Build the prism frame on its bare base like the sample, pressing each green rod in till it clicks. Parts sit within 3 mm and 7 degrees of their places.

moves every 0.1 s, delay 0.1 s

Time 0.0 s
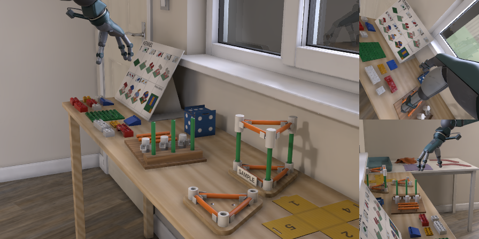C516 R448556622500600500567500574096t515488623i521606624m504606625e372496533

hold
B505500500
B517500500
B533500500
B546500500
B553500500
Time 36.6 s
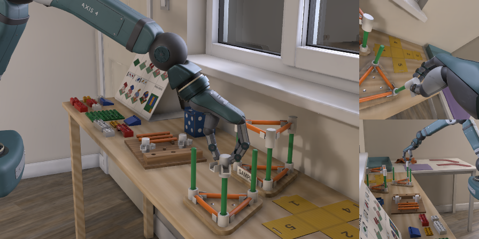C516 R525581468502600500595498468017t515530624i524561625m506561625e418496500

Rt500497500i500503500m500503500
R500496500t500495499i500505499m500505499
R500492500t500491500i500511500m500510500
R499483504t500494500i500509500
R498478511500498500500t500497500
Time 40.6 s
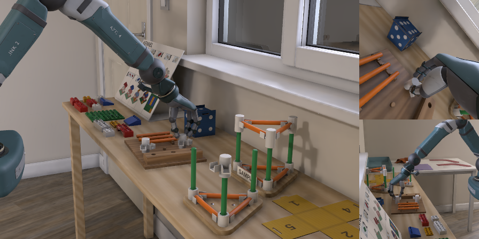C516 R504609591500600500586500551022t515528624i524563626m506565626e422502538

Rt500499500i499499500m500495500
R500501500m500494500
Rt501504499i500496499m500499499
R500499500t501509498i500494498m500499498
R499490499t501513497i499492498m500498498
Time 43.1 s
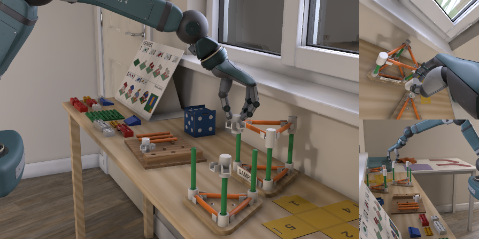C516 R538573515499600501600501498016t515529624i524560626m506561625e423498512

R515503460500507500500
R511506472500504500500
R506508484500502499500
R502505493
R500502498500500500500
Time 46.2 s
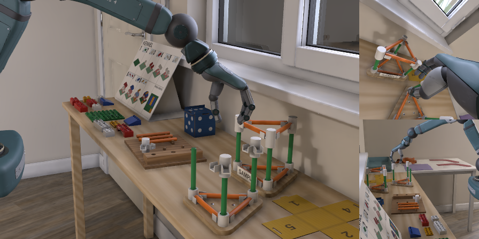C516 R530575515501600503600499495036t515521625i524572625m506572625e418495512

R469513541500491500500
R469514541500491500500
R469514541500491501500
R469514541500490501500
R469515541499490500500
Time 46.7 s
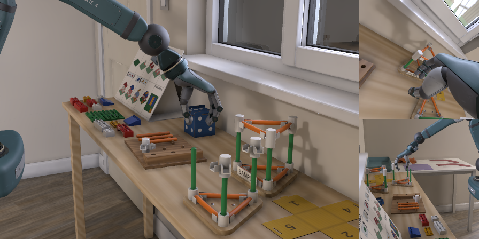C516 R513582536500600502599499511036t515521625i524572625m506572625e407491516

R469516541500489500500
R469517541500489501500
R468518541500489501500
R469518541500489500500
R469517541500488500500
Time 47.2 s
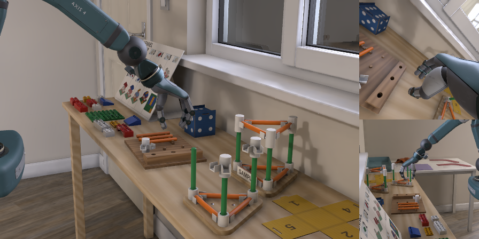C516 R496591556500600501595500531036t515521625i524572625m506572625e401489519

R469518541500488500500
R469520540500488500500
R472520537500489500500
R475519532500491501500
R482516523500494501500
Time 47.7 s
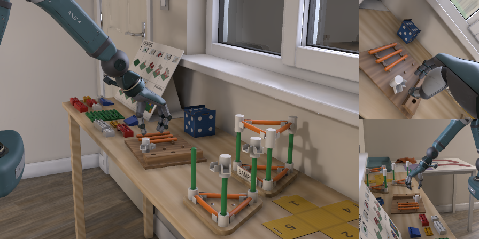C516 R480602576501600500586500551036t515521625i524572625m506572625e400490524

R489511514500496500500
R495505507
R498502503
hold
hold
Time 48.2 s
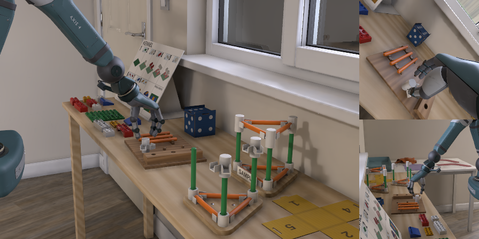C516 R476606581500600500583500555036t515521625i524572625m506572625e402491527

R500504501500500500500t500506500i500495500m500495500
R500509501
R500510501t500506500i500495500m500495500
R500507500t500505500i500495500m500495500
R500504500t500505500i500495500m500495500
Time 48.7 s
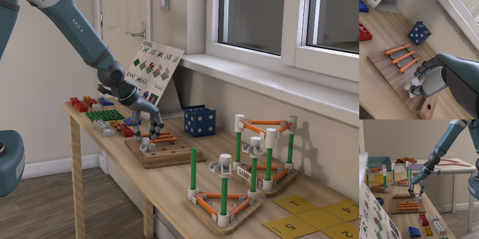C516 R476609581500600500583500555025t515527625i524567625m506567625e404492529

Rt500505500i500494500m500495500
Rt500505500i500494500m500495500
R500498500t500502500i500499500m500499500
R500489499t501506498i499498499m500498499
R501478496500501500500t501511496i499497498m500497498
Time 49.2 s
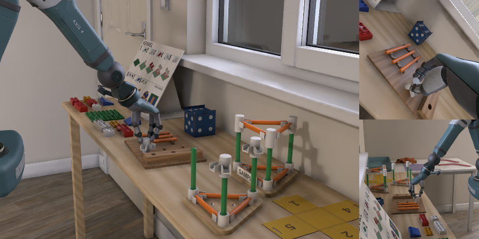C516 R476609581500600500583500555018t515530625i524563626m506563626e405492529

R506470484500504500500t501512496i499495498m500495498
R512468471500508500500i499494498
R516471461500510500500i499493498
R519475455500512500500
R520478452500512500500
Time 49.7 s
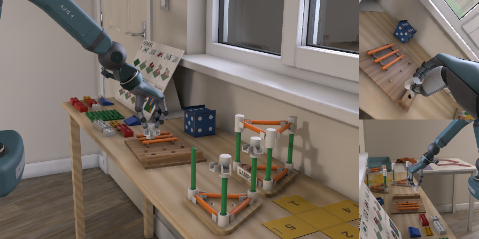C516 R482594568500600501590500545016t515532624i524563625m506563625e395488521

R520480451499512500500
R520482450499513500500
R521483449500513500500
R521484448499513500500
R521485448499513500500
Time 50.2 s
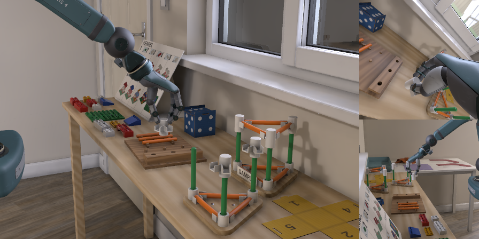C516 R492584544500600501597500522016t515532624i524563625m506563625e391487516

R521486447499513500500
R521487447499512500500
R521489447499512500500
R521490447500512500500
R519492450500511500500
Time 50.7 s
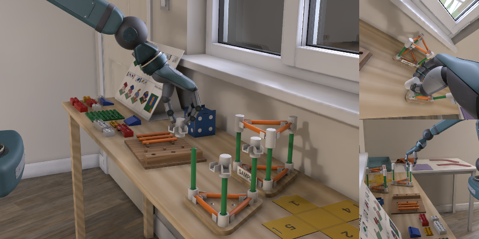C516 R503576518500600501600500500016t515532624i524563625m506563625e393487513

R517495454499509500500
R513500466499506500500
R508503478500504500500
R503503489
Rm500494497
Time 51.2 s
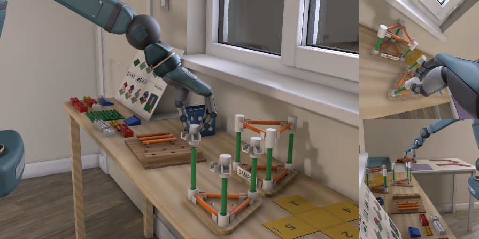C516 R510575501499600501599501487016t515532624i524563625m506563625e400489510

hold
hold
R499502499498498498500
R498504499497497497500
R498508500498498498500
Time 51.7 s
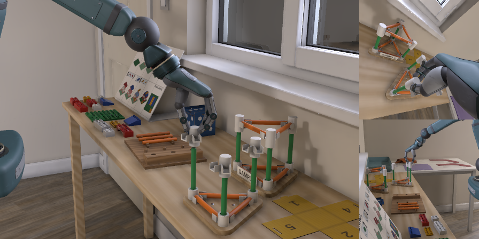C516 R510576500501600499599499489016t515531624i524562625m507562625e400489510

R499511500499499499500
R500512500
R499511500
R500506500
hold
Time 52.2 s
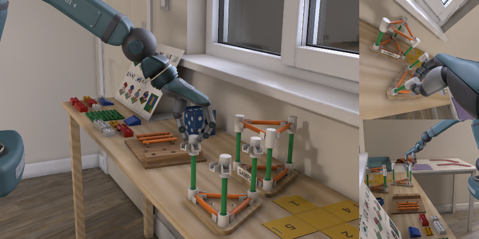C516 R510581500503600498599497490016t515531624i524562625m507562625e401489510

hold
Rt501508498i499496499m499496499
R500499500t500503500i500499500m500499500
Rt500499500i500501500m500501500
R500498500t500497500i500503500m501503500
R500496500t500495500i500505500m500505500
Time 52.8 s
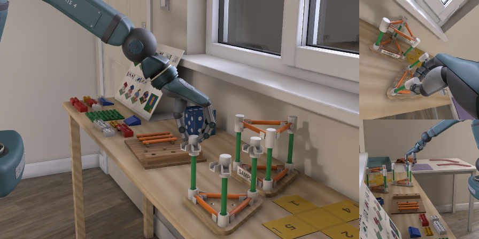C516 R510581500503600498599497490019t515530625i524563625m507563625e401489510

R499492500t500491500i500510500m500510500
R497481500500500502500t500493500i500507500m500507500
R493473500501501506500m500504500
R478474499502502512500
R464482499503503516500
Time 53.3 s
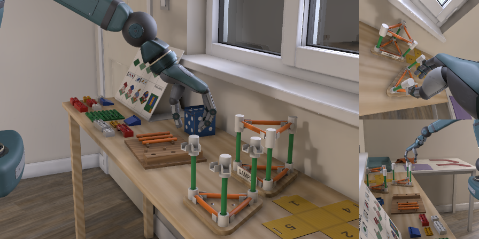C516 R505571500494600499599506489036t515521625i524572625m507572625e396488510

R458492499504503518500
R461502499503503517500
R473508499503502513500
R485509500502502508500
R494506500501501504500
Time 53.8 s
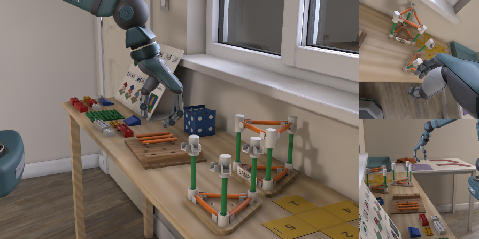C516 R488571500470595505594531485036t515521625i524572625m507572625e392487511

hold
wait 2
Rt505502500i500504500m500501500
Rt529516497i501522499m500514503
Rt549537485i502546491m500540502
Rt548555468i502556481m498559492
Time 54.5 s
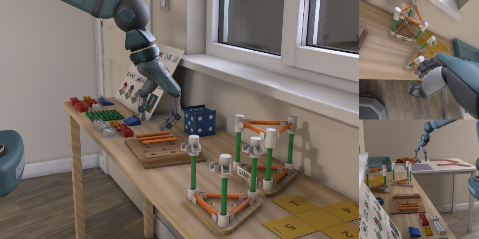C516 R487572500468595505594532485038t523524625i524578626m507575626e392487511

Rt521563456i501544478m498560479
Rt493553460i500524482m498538480
Rt485531476i500510490
Rt489512491i500503497m499503497
Rt497497506i501496505m499475515
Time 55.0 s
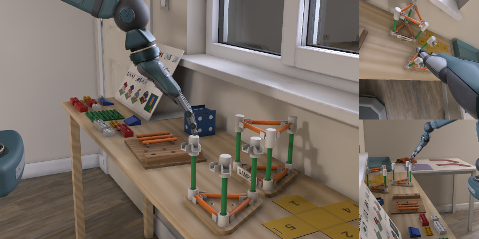C516 R487572500468595505594532485027t562601575i526638602m505646609e392487511

Rt494488514i502482515m500421511
Rt486482518i502476517m501397472
Rt477481513i502482511m501422444
Rt481486507i501489506m501468448
Rt488494503i500492504
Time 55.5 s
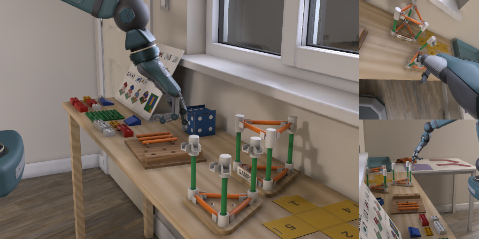C516 R487572500468595505594532485000t544587592i528618618m505543592e392487511

Rt496497500i500494503m500500493
Rt499498501m500501495
R500506499m500501496
R501515499500500501500t500498501m500501497
R502520497t500499500
